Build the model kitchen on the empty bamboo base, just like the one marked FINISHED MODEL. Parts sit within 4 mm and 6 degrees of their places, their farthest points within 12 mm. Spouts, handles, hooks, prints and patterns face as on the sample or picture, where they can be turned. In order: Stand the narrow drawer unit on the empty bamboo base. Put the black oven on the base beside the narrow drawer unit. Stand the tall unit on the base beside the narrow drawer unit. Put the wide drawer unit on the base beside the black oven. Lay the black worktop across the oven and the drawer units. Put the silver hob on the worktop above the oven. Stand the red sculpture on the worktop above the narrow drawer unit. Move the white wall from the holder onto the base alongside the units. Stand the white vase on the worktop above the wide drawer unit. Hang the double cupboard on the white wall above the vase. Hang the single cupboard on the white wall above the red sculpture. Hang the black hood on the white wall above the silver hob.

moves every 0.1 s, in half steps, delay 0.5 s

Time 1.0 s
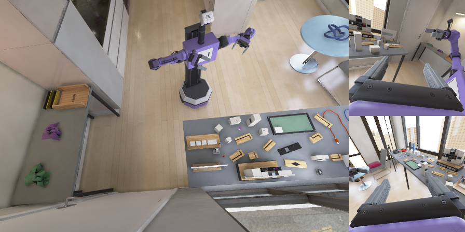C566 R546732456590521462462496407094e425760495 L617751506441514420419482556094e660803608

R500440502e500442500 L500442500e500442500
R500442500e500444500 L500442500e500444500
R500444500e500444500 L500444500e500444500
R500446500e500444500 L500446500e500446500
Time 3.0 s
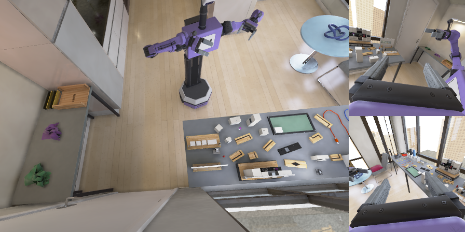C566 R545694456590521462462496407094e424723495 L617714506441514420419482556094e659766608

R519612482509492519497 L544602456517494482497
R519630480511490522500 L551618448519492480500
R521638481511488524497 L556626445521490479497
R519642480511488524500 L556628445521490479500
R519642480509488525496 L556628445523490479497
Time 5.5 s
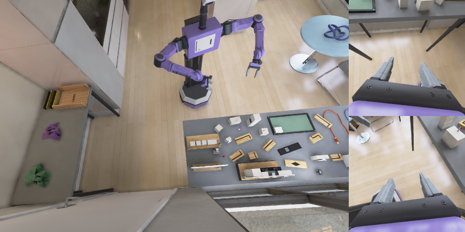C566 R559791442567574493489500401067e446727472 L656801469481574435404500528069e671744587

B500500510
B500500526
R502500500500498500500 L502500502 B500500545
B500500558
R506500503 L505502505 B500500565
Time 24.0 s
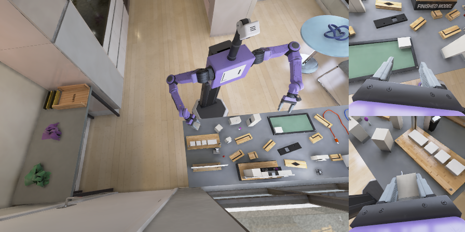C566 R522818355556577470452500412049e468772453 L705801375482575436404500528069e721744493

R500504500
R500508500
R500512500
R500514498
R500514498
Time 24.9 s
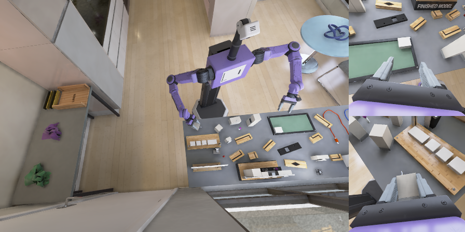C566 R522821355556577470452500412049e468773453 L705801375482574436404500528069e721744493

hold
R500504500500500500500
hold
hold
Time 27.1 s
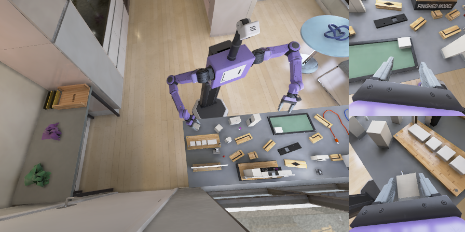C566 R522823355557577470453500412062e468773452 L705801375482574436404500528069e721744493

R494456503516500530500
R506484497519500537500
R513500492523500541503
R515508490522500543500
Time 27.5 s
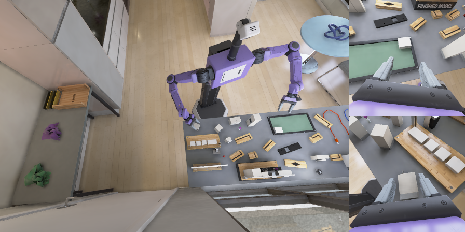C566 R520817356556577470453500412062e468772454 L705801375482574436404500528069e721744493

R515510492522500543500
R515510492522500543500
R515508492522500543500
R517508490522500543500
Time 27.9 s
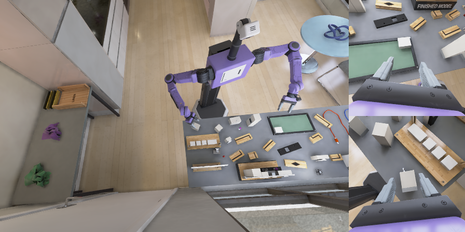C566 R519810357543587477453500412063e465766449 L705801376482574436404500528069e721744493

R517508490522500543500
R517508490522500543500
R515506492522500543500
R517504492522500543500
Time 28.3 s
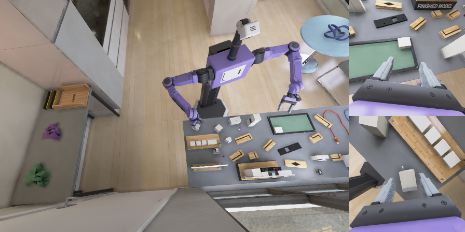C566 R521812356521597488453500412065e462757433 L705801375482574436404500528069e721744493

R515504492522500543500
R517504492522500543500
R517502490522500543503
R517502490523500541500
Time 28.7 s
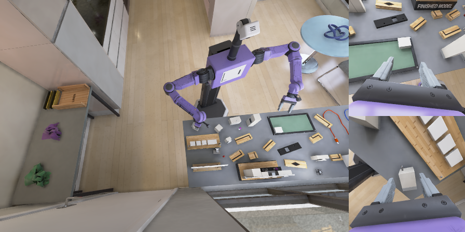C566 R524813354497600501453500412065e465748414 L705801375482574436404500528069e721744493

R517500490523500541500
R517500492523500541500
R517500492521500539500
R515498494516500532500
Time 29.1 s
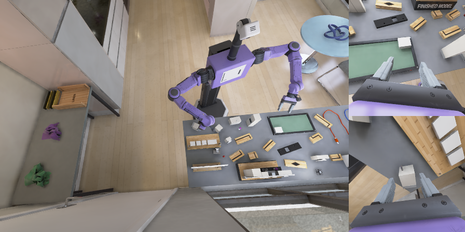C566 R526814353474596513453500412065e474740396 L705801375482575436404500528069e721744493

R511498493511500524500
R506500497508500515500
R502500498505500509500
hold
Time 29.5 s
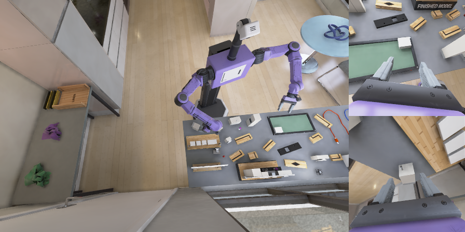C566 R529814351453584525453500412068e489735381 L705801375482575436404500528069e721744493

R500500500
hold
hold
R492518503
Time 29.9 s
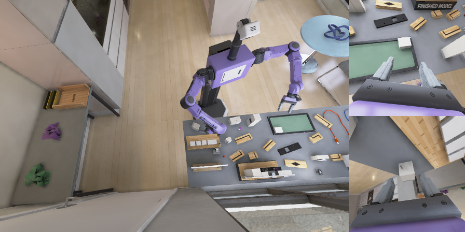C566 R531814350442575531453499412068e500733374 L705801375482574436404500528069e721744493

R483538508
R472554516
R463560519502500502500
R465550520
R472538514500500500500
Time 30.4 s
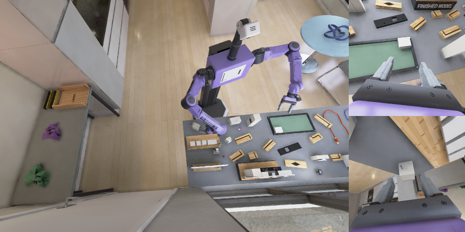C566 R531814350441574531453500412068e502733374 L705801375482574436404500528069e721744493

R483524510
R491514507
R496506503500500500500
hold
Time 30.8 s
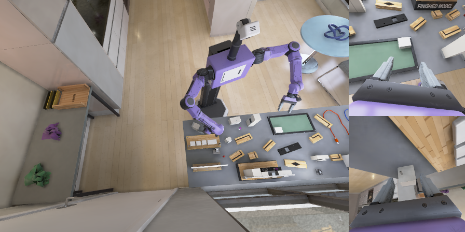C566 R527822353440574531453500412068e500737374 L705801375482574436404500528069e721744493

hold
hold
R500500500500500500460
R500500500500500500460
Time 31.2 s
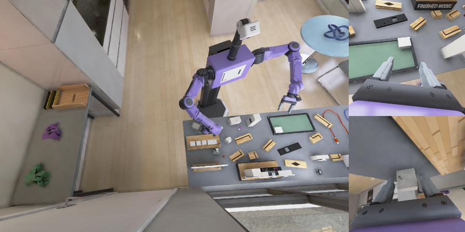C566 R524826354441574531453500412068e498739375 L705801375482574436404500528069e721744493

R500500500500500500460
R500500500500500500490
R500496500500500500490
R500476500500500498490
R500452498499498496500
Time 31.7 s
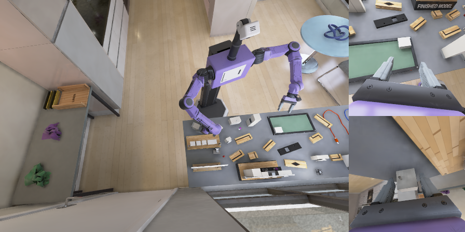C566 R523827354440574532453500412051e498739375 L705801375482574436404500528069e721744493

R498432488494494487500
R497426477487490476500
R495436465482488465500
R495450461481486459500
R493462459482484457500
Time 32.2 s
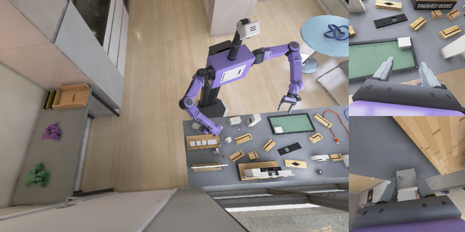C566 R523826354441574532453500412049e498739375 L705801375482575436404500528069e721744493

R496468457482482457500
R498474457482482457500
R497478459484484455500
R497482459484484453500
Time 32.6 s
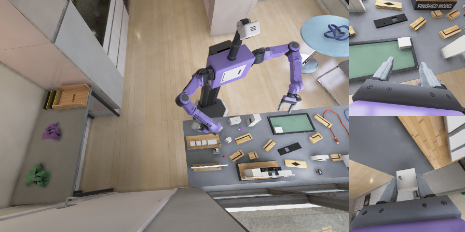C566 R523815351448582525457500410049e490733381 L705801375482574436404500528069e721744493

R497486459486484454500
R497490459486484454500
R499494460488484454500
R499496460488482454500
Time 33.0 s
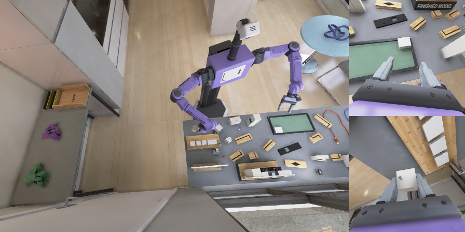C566 R522810344468594512465500406049e479735391 L705801375482574436404500528069e721744493

R499496462488482452500
R497494463490484452500
R497494463492484453500
R499494464492484453500
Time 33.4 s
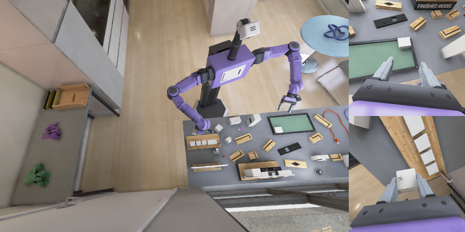C566 R522807338492600503474501403049e472739399 L705801375482574436404500528069e721744493

R499494464494484453500
R499492464494484451500
R497492465496484451500
R497490465496484451500
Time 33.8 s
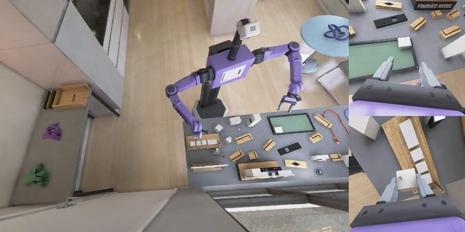C566 R522807332518598497484500401049e469743405 L705801375482574436404500528069e721744493

R496492467498484453500
R496502469500484456500
R498512471499486462500
R499522480500492472500
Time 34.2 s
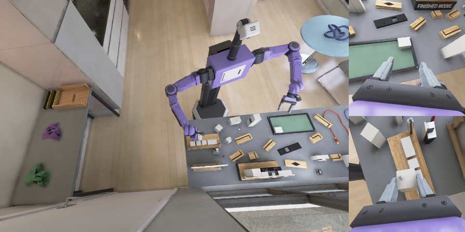C566 R522806326544590498493501400049e469743405 L705801375482574436404500528069e721744493

R500526488
R501524496
R500516500
hold
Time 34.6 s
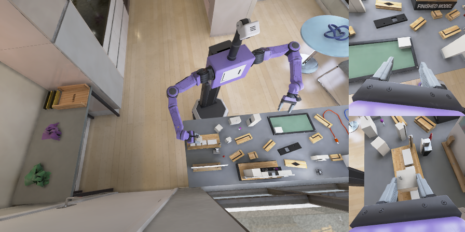C566 R521805321566575502503501400049e472742399 L705801375482574436404500528069e721744493

hold
hold
hold
hold
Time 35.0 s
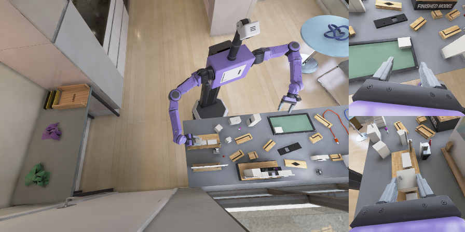C566 R521809318574567505506501400049e476743394 L705801375482575436404500528069e721744493

R502504500
R502510500
R502514498498500502500
R500514498
R500514500
R500514500
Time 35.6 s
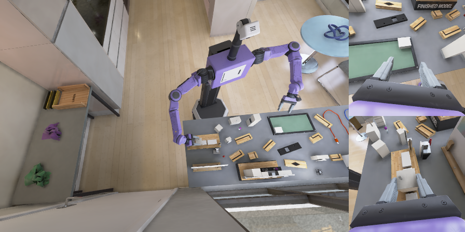C566 R521810318574567505506500400049e476743394 L705801375482574436404500528069e721744493

R500514502
R500516500
R500516500
R500514500
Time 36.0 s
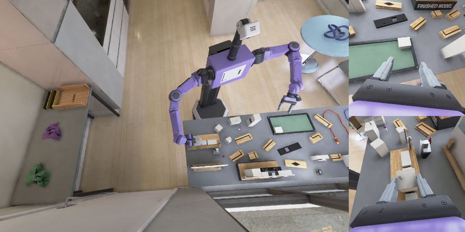C566 R521812318574567504506500400049e476743393 L705801375482575436404500528069e721744493

R500510500
hold
hold
hold
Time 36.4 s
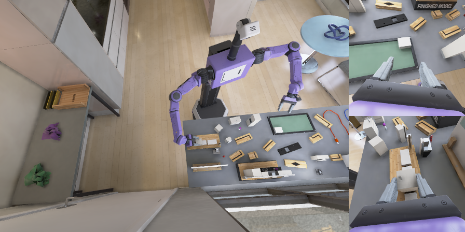C566 R521814318574568504506499400049e477744392 L705801375482574436404500528069e721744493

R498500498
hold
hold
hold
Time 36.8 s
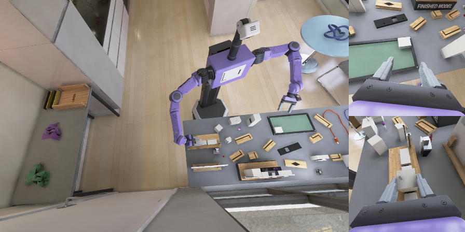C566 R521815318574567504506499400049e478744392 L705801376482574436404500528069e721744493

R500502500
R500500500
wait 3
R500500500500500500511
hold
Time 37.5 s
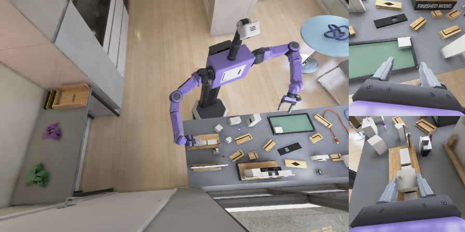C566 R521816318574567504506500400049e478744392 L705801376482574436404500528069e721744493

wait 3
R494490501
R484472502
R473446502500502500500
R467418502500506500500
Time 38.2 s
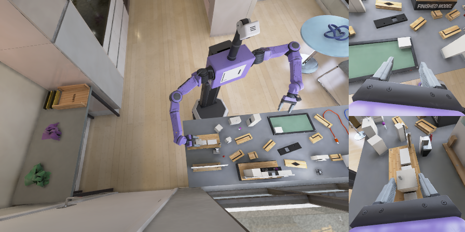C566 R521816318574567504506500400060e478744392 L705801375482574436404500528069e721744493

R479410505502518502500
R501414510502530502500
R524434515501542504500
R538454517500548502500
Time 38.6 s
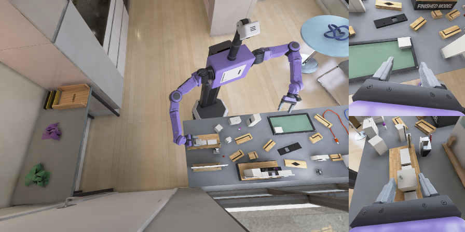C566 R520813318574568504506500400060e477744392 L705801375482574436404500528069e721744493

R544474518499550504500
R546486516500550502500
R546494518502550502500
R544496518502550502500
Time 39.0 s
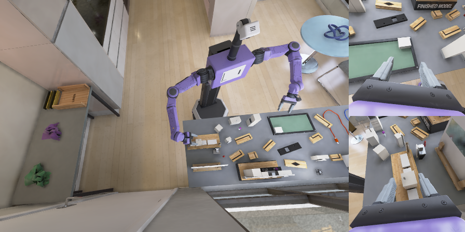C566 R517800319573568497495500400060e472742400 L705801375482574436404500528069e721744493

R544498520502550502500
R544498520502550502503
R544498520502550502500
R544500520502552502500
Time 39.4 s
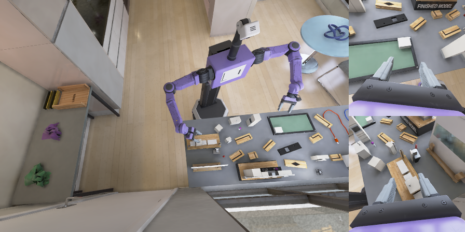C566 R524796321568570478469500405060e465747413 L705801375482574436404500528069e721744493

R544500520502552500500
R541500522504552501500
R541500522504550501500
R541498522504550503500
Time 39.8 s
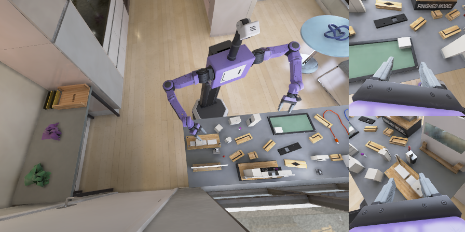C566 R531796325558572461444500417063e463751421 L705801375482574436404500528069e721744493

R541498522502550502500
R539500521502552500500
R539498523502552500500
R539498523502552500500
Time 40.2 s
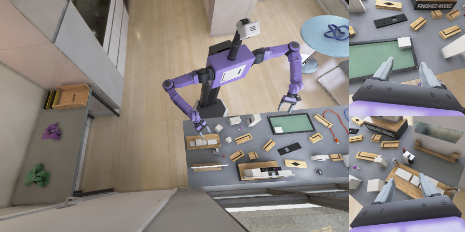C566 R538796328544573448423500436063e463751423 L705801375482574436404500528069e721744493

R539498525504552501500
R539500523504550501503
R539500525504550501500
R541500526502550500500
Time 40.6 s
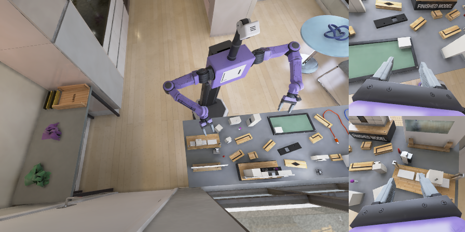C566 R544796332527575439409500459063e464749418 L705801375482574436404500528069e721744493

R541500528502552500500
R540500530504552499500e581460406
R540500530504550499500e588466413
R540500530504550499500
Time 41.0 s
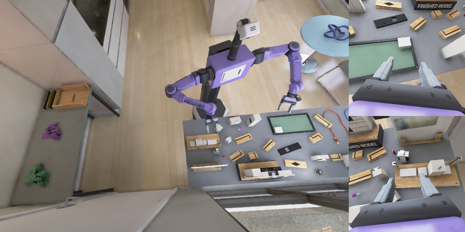C566 R550796336509576436401500486066e468744406 L705801375482574436404500528069e721744493

R540500530504550499500
R542500532504550499500
R542502532504550499500
R542504532504550499500
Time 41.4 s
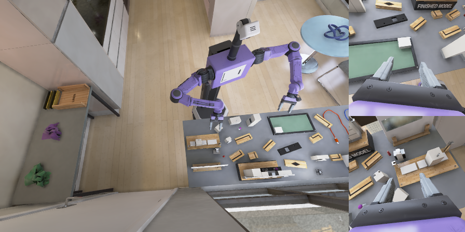C566 R557796340491577437401500514066e479736390 L705801375482575436404500528069e721744493

R542512532504550499500
R542522534504550499500
R540532532502548498500
R534540529502544498500
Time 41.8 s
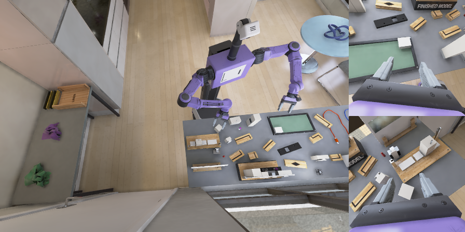C566 R563796345475579443409501541066e494732378 L705801375482575436404500528069e721744493

R524540519502532498500
R509536507500520498500
R498528500500510498500
R495518495
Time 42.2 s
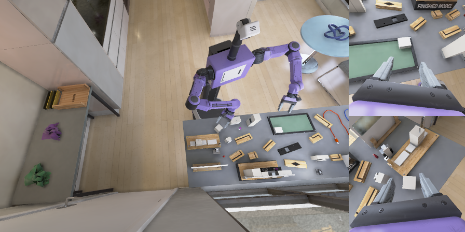C566 R570798350461580454424500565066e509730371 L705801375482575436404500528069e721744493

R495510495
hold
hold
hold
